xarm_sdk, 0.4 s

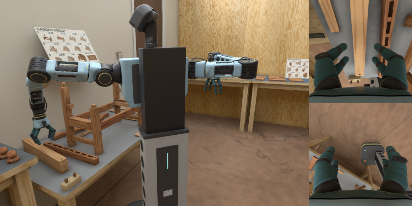R 217 -468 361, 0 0 -100, -100 0 0, 112, tips 19 -66 131, 19 66 131, -19 66 131, -19 -66 131. L 283 603 148, -1 -1 -100, 60 -80 0, 59, tips 19 38 131, 19 -38 131, -19 -38 131, -19 38 131. Base. Camera -908 274 648, 92 -27 -27, -29 -96 -3
right.set_servo_cartesian([217.4, -468.3, 360.7, -180.0, -0.1, -90.0])
right.set_gripper_position(850)
right.move_thumb(18.6, -65.9, 131.1)
right.move_index(18.6, 65.7, 131.2)
right.move_middle(-18.6, 65.8, 131.2)
right.move_ring(-18.6, -65.8, 131.2)
left.set_servo_cartesian([282.8, 603.1, 147.9, 179.9, 0.8, 37.0])
left.set_gripper_position(452)
left.move_thumb(18.6, 37.7, 131.0)
left.move_index(18.6, -38.0, 131.3)
left.move_middle(-18.6, -38.0, 131.3)
left.move_ring(-18.6, 37.9, 131.3)
base.move(0.0, 0.0, 0.0)

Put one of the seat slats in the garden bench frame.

right.set_servo_cartesian([217.7, -468.2, 360.7, -180.0, -0.1, -90.0])
right.move_thumb(18.6, -65.8, 131.2)
right.move_middle(-18.6, 65.7, 131.2)
right.move_ring(-18.6, -65.7, 131.2)
left.set_servo_cartesian([280.3, 605.2, 137.1, 179.9, 0.1, 37.0])
left.set_gripper_position(454)
left.move_thumb(18.6, 37.9, 131.0)
left.move_index(18.6, -38.2, 131.3)
left.move_middle(-18.6, -38.3, 131.3)
left.move_ring(-18.6, 38.2, 131.3)
base.move(0.0, 0.1, 0.0)
